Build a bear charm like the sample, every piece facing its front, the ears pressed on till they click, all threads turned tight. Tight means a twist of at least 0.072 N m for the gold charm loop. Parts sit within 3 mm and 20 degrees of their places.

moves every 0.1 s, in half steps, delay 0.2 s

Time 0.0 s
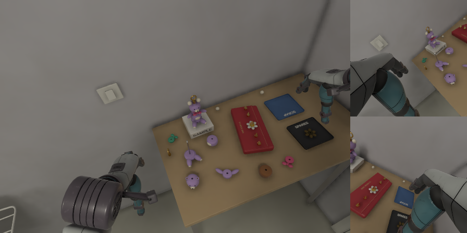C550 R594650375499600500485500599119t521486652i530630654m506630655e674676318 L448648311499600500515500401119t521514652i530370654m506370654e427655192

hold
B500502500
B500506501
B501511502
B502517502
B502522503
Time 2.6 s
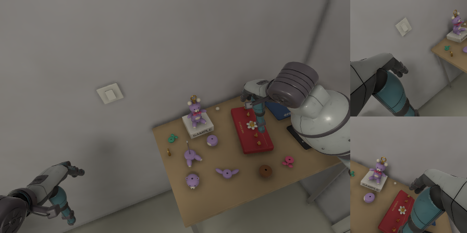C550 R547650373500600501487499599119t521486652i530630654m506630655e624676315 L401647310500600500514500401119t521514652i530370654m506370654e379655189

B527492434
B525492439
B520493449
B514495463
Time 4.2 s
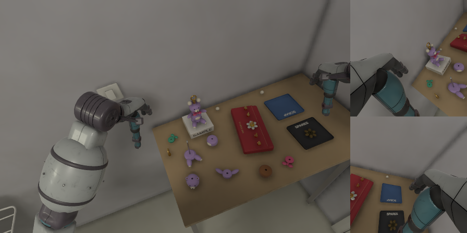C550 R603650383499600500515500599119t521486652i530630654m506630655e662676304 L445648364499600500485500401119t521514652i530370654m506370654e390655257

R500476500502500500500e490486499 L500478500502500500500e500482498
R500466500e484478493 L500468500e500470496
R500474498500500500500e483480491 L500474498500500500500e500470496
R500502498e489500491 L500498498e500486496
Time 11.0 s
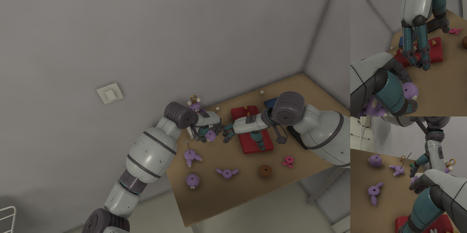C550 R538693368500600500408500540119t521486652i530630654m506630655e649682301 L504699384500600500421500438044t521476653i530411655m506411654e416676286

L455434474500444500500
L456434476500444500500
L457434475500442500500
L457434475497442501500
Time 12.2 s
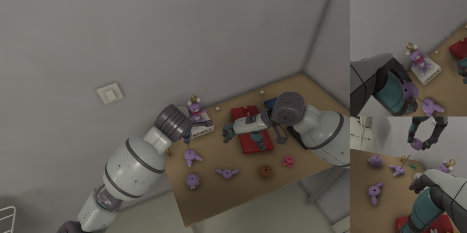C550 R538693368500600500408500540119t521486652i530630654m506630655e649682301 L480674371501600500514500401044t521476653i530411655m506411654e403664276

hold
hold
L501510498501496503500
L501518498502492505500
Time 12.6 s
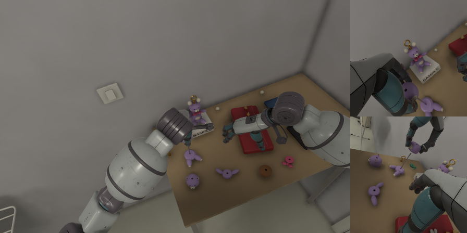C550 R538693368500600500408500540119t521486652i530630654m506630655e649682301 L480677371500600500514500401044t521476653i530411655m506411654e403665274

L501518498
L500514500501498503500
L500514500
L500516500
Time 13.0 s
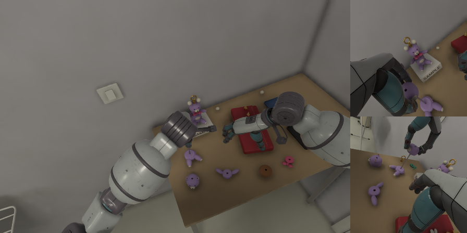C550 R538693368500600500408500540119t521486652i530630654m506630655e649682301 L480680370498600500517501402044t521476653i530411655m506411654e404667274

L498526499
L498538499
L497550501
L497556501
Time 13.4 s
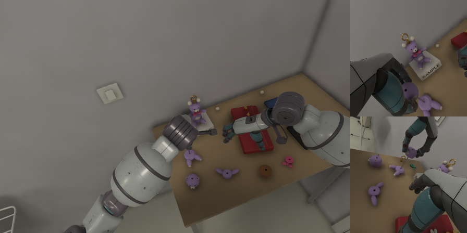C550 R538693368500600500408500540119t521486652i530630654m506630655e649682301 L480685370497600500518501402044t521476653i530411655m506411654e404668273

L499560502
L500560500
L498556499
L498548499
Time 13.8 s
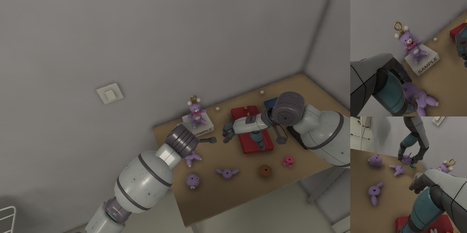C550 R538693368500600500408500540119t521486652i530630654m506630655e649682301 L480697371497600500518501402044t521476653i530411655m506411654e404671268

L500536500
L500524500
L500512500
hold
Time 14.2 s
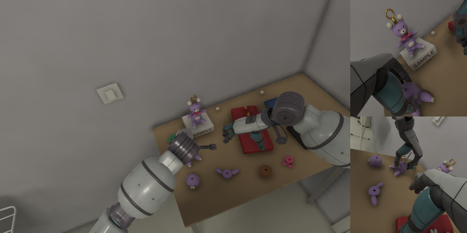C550 R538693368500600500408500540119t521486652i530630654m506630655e649682301 L480707370497600500518501402044t521476653i530411655m506411654e405674264

hold
hold
L500504500500498500500t500491499i500506499m500503499
Lt500499500i500500501m500501500
L500504500500500500500t500501500i500499500m500499500
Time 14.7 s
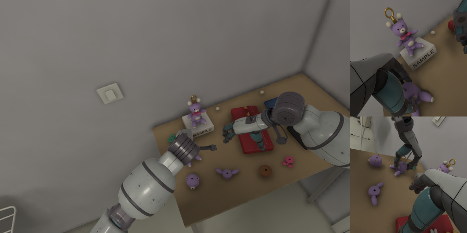C550 R538693368500600500408500540119t521486652i530630654m506630655e649682301 L480707371497600501518501402044t521476653i530412654m506411654e405675264

L500504500500502500500
Lt500501500i500499499m500499500
L498496499500498500500i500499500m500499500
L498472499t500504500i500494500m500494500
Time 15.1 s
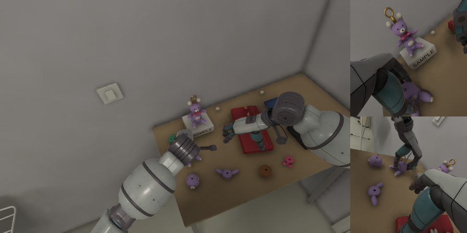C550 R538693368500600500408500540119t521486652i530630654m506630655e649682301 L480708371497600501518501402048t521478653i530410655m505410655e405675264

L500444500t501507500i500492500m500491500
L502422501t501505500m500493500
L502412501t500502500
L500408500t500499500
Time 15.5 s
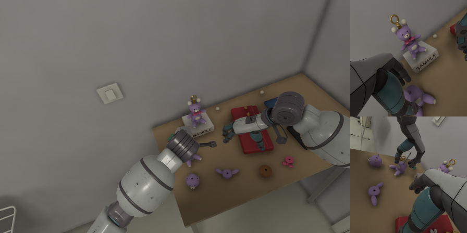C550 R538693368500600500408500540119t521486652i530630654m506630655e649682301 L479699370497600501519502402059t521483653i530403655m505403655e405674265

L503412499498502499500
L520438485498516499500
L541472471498532499500
L557516456498544499500
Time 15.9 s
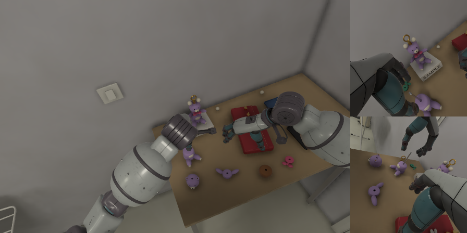C550 R538693368500600500408500540119t521486652i530630654m506630655e649682301 L480680370498600501517501401061t521483653i530401654m505401655e404669273

L567550448499550497500e484500464
L571568445499544497500e492512465
L574570445499536497500
L572564448499526497500
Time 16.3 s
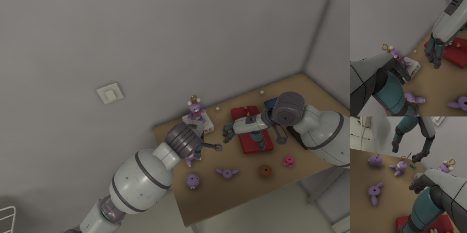C550 R538693368500600500408500540119t521486652i530630654m506630655e649682301 L493685360498600501484500401061t521483653i530401654m505401655e402667270

L568552451499518497500
L556540458
L544528468
L524514483
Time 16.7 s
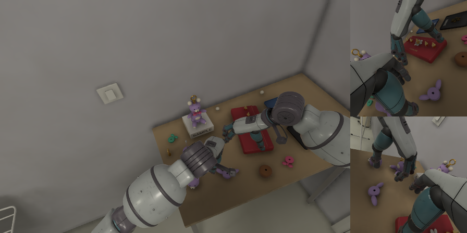C550 R538693368500600500408500540119t521486652i530630654m506630655e649682302 L508698350499600500467500406061t521483653i530401654m505401655e405674266

L507506495
L501502498
hold
L503502499t500498500i500502500m500502500
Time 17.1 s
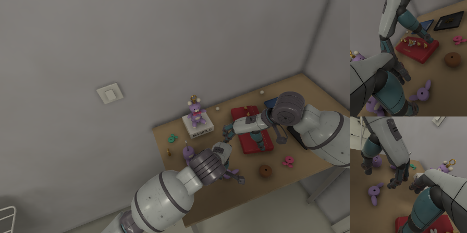C550 R538693368500600500408500540119t521486652i530630654m506630655e649682302 L513701346499600500467500406061t521483653i530401654m505401655e409679266

L512516497498502499500t500495500i500505500m500505500
L523532493t500495500
L523540493t500495500i500505500m500505500
L518540495t500496500i500505500m500505500
L511536496t500496500i500505500m500505500
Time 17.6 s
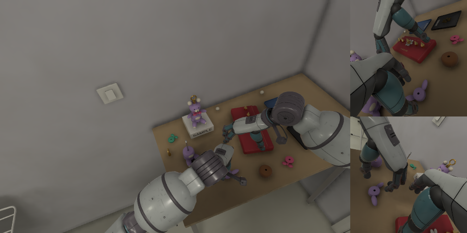C550 R538693368500600500408500540119t521486652i530630654m506630655e649682302 L515704345500600499466499406054t522479654i530405654m505405655e411682265

L503530499t500496500i500505500m500505500
L500524500t500496500i500505500m500505500
L500518500t500495500i500505500m500505500
L500510500t500495500i500505500m500505500
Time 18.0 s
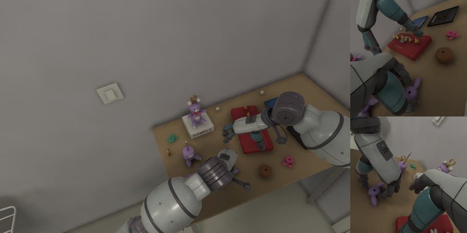C550 R538693368500600500408500540119t521486652i530630654m506630655e649682302 L518712345500600499466499406043t522475654i530411654m505411655e413686263

Lt500495500i500505500m500505500
Lt500494500i500505500m500505500
Lt500498500i500505500m500506500
Lt500492498i500503499m500502499
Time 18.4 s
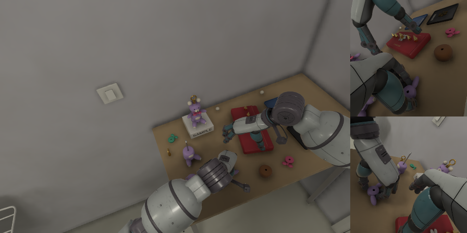C550 R538693368500600500408500540119t521486652i530630654m506630655e649682302 L518714344500600499466499406034t522471654i530417655m505417655e413686262

Lt501485496i500506498m501503498
Lt501478495i500509497m501504498
Lt501480495m501505498
Li500511497m500507498
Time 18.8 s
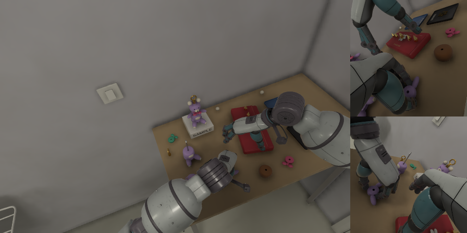C550 R538693368500600500408500540119t521486652i530630654m506630655e649682302 L518714344500600499466499406030t522470653i530419654m506418655e413686262

hold
L499496502
L499470502501502498500
L496442503501508498500t501484497i499509498m500506498
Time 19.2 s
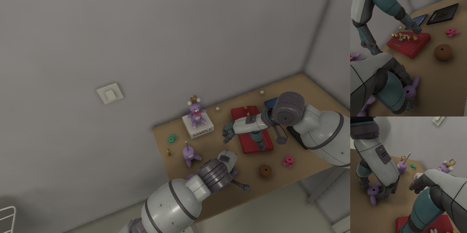C550 R538693368500600500408500540119t521486652i530630654m506630655e649682302 L518714344500600499466499406030t522469653i530419654m506418655e413686262

L485434508500526500500t501487497i499507498
L474440516500546500500t501486497i499508498
L468452520500556500500t501484496i500510497
L467462522498558499500t502482496i500511497m501507498
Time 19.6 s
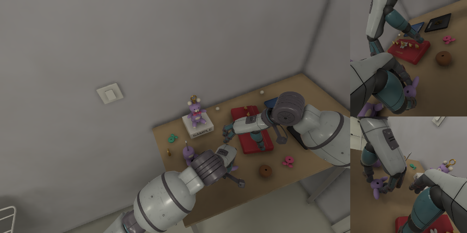C550 R538693368500600500408500540119t521486652i530630654m506630655e649682302 L516703346500600500453500412030t521469653i530419655m505418655e409680266

L467468522498558499500
L467468522499558497500m501507497
L467468522499558497500
L466468524501558498500
